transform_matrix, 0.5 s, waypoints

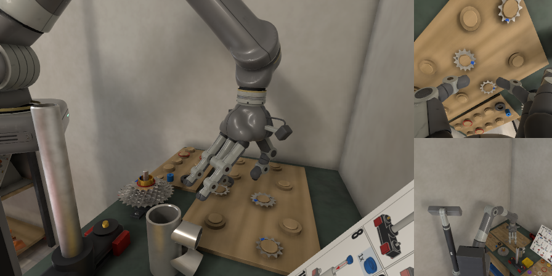R 541 -306 73, -1 0 -100, -100 -9 1, 54, tips 0 -39 163, 30 124 157, 0 38 165, -30 122 159. Camera 259 -678 320, 43 85 -31, 90 -44 4
matrix: 0.088 -0.996 -0.009 0.541 -0.996 -0.088 0.005 -0.306 -0.006 0.009 -1.000 0.073; gripper: 0.054; thumb: 0.000 -0.039 0.163; index: 0.030 0.124 0.157; middle: 0.000 0.038 0.165; ring: -0.030 0.122 0.159

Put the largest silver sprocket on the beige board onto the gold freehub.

matrix: 0.052 -0.999 -0.004 0.592 -0.999 -0.052 0.002 -0.328 -0.002 0.004 -1.000 0.043; thumb: 0.000 -0.039 0.162; index: 0.030 0.124 0.158; middle: 0.000 0.037 0.164; ring: -0.030 0.126 0.156
